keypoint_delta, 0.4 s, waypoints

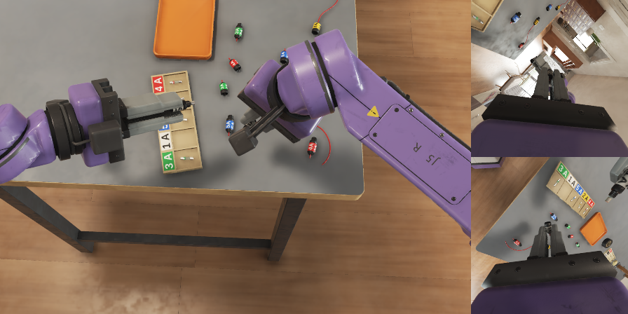R 28 658 313, -30 93 20, -77 -36 53, 11. L -86 606 304, 89 27 36, 3 -83 56, 11. Camera 769, 0 93 36, 100 0 0

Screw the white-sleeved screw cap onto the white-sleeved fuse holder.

R487497477418438574461434571 L500500500499509495500492506
